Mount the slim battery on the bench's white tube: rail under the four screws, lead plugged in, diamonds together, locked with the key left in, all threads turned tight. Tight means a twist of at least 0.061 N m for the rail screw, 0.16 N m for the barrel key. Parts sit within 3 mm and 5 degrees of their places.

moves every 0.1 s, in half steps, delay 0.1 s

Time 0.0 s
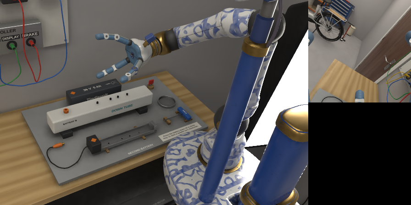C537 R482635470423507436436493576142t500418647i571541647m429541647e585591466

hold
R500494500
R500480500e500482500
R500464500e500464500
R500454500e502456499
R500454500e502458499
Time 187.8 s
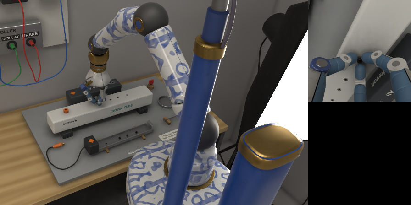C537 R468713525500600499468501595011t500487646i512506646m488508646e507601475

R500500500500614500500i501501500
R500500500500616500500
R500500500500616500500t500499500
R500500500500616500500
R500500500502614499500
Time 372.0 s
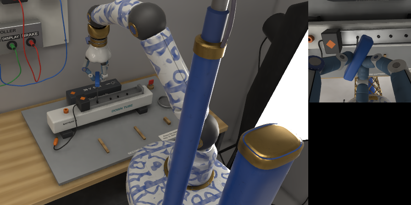C537 R469686525502600501600498503009t500482645i506508642m497508641e507594459

R500488500500450500500
R499494503500406500500
R501496506500386500500
R500494504500384500500
R497492504500384500500
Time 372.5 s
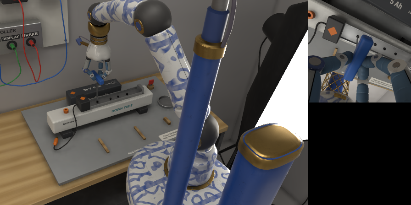C537 R468684525501600502581498558009t500482645i506508642m497508641e511592461

R496494502500382500500
R496494502498382501500e514498513
R496494502498384501500
R496494500500384500500
R497494499500382500500
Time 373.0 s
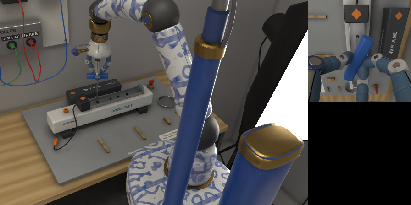C537 R467682526498600501472499596009t500482645i506508642m497508641e517591466

R497494499500382500500
R496494497498384501500
R498494496498384501500
R498494496500382500500
R498494496500382500500
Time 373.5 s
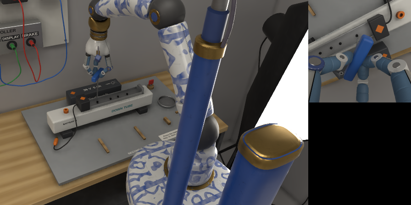C537 R466681525498600498401498517009t500482645i506508642m497508641e520591471

R500494496500382500500
R502494495500384500500
R503494496500384500500
R503494496500382500500
R503494496500382500500
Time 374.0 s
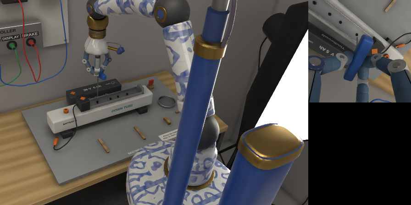C537 R467679524501600497442498419009t500482645i506508642m497508641e524591474

R504494498500384500500
R504494500500384500500
R504494500500382500500e512498505
R504494500500390500500
R502496499500432500500
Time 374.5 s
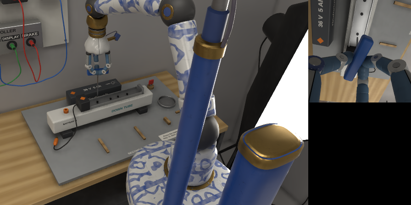C537 R468678524503600499538498408009t500482645i506508642m497508641e527591476

hold
hold
hold
R504512498501494502500
R504524498501490502500
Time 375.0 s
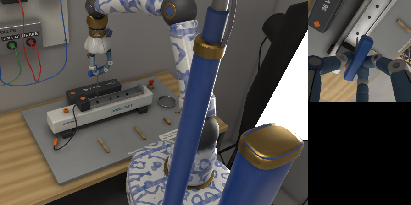C537 R468678524503600500564498423009t500482645i506508642m497508641e528591476

R502528499501494502500
R500528500
R500520500
R500514500
R500510500
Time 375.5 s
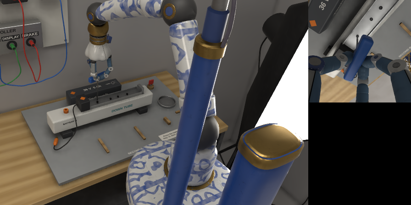C537 R468685523502600500567499426009t500482645i506508642m497508641e528592478

R500510500
hold
hold
R497500499500548500500
R497500499500598500500
